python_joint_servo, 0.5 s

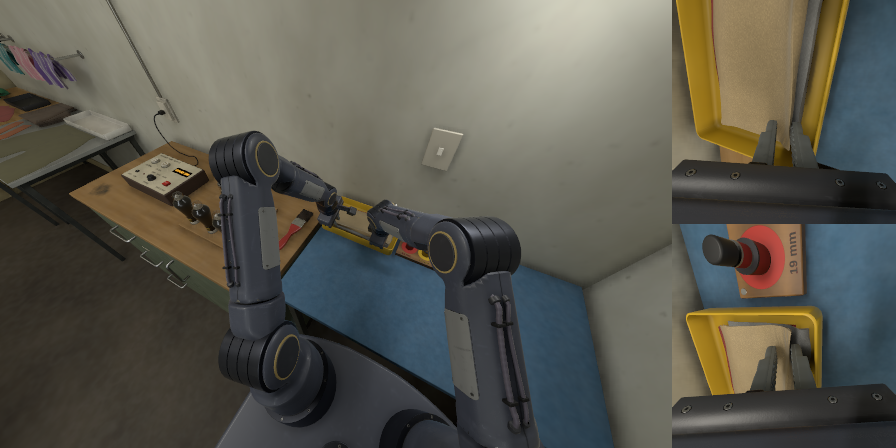R joints -42 68 -10 71 -32 40 149, 564 122 876, 37 0 -93, -93 0 -37, 16. L joints 12 38 -3 97 -31 21 -80, 564 316 877, 38 0 -93, -93 -1 -38, 16. Torso joints 528. Base. Camera 43 38 1538, 58 31 -76, 47 -88 0
right.servo_j([-0.731, 1.187, -0.177, 1.243, -0.556, 0.690, 2.601])
right.gripper.move(0.016)
left.servo_j([0.208, 0.669, -0.050, 1.685, -0.546, 0.370, -1.403])
left.gripper.move(0.016)
torso.move(0.528)
base.move(0.000, 0.000, 0.000)

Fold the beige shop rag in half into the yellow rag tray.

right.servo_j([-0.735, 1.107, -0.148, 1.259, -0.522, 0.769, 2.557])
left.servo_j([0.195, 0.581, -0.023, 1.699, -0.530, 0.477, -1.417])
